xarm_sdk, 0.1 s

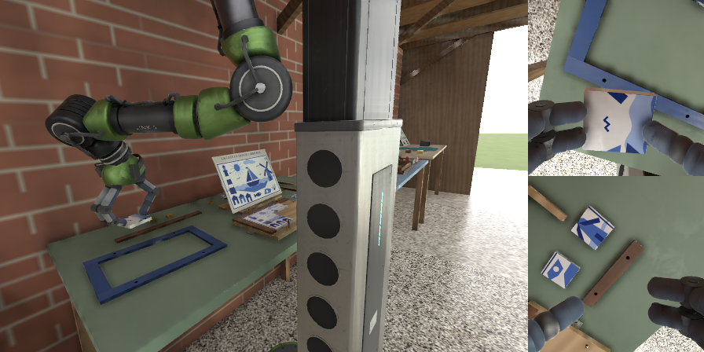R 276 -585 164, 0 -1 -100, -70 -71 1, 48, tips 0 -33 130, 12 32 131, -12 32 131. L 272 299 156, 0 -1 -100, 26 -96 1, 42, tips 0 29 129, 12 -30 131, -12 -30 131. Base. Camera -303 480 358, 65 -73 -21, -75 -66 -3
right.set_servo_cartesian([276.4, -584.9, 164.2, 179.7, -0.3, -44.7])
right.set_gripper_position(326)
right.move_thumb(0.0, -33.4, 130.2)
right.move_index(11.5, 32.0, 130.9)
right.move_middle(-11.5, 32.1, 131.1)
left.set_servo_cartesian([271.9, 298.5, 155.8, 179.6, -0.1, 15.2])
left.set_gripper_position(283)
left.move_thumb(0.0, 28.9, 129.0)
left.move_index(11.5, -30.3, 130.8)
left.move_middle(-11.5, -30.2, 131.1)
base.move(0.0, 0.0, 0.0)

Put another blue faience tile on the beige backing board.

right.set_servo_cartesian([278.0, -589.0, 161.1, 179.8, -0.1, -44.7])
right.set_gripper_position(328)
right.move_thumb(0.0, -33.2, 130.1)
right.move_index(11.5, 32.2, 130.9)
left.set_servo_cartesian([273.4, 294.7, 156.6, 179.8, -0.1, 15.2])
left.set_gripper_position(184)
left.move_thumb(0.0, 8.9, 119.0)
left.move_index(11.5, -15.3, 124.9)
left.move_middle(-11.5, -13.7, 124.6)
base.move(13.2, -38.0, 0.0)
